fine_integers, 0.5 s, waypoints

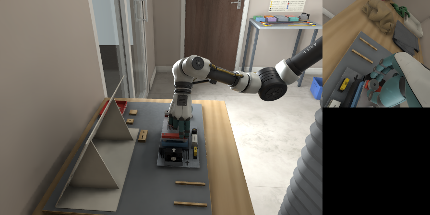R 515 -266 954, 0 0 -100, 37 93 0, 24, tips 15 27 124, 23 66 125, 6 66 125, -10 40 65, -21 39 59. Base. Camera 728 378 1466, -17 -84 -52, -98 21 -2
51520,-26553,95370,5925,30820,26,2387,1509,2712,12394,2332,6577,12493,628,6622,12506,-982,3975,6542,-2092,3921,5902,0,0,0

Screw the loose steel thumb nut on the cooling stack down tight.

51606,-26601,95315,6338,30769,47,1589,1514,2888,12405,2333,6105,12496,628,6122,12506,-986,3980,6576,-2107,3921,5987,-4,-16,-2
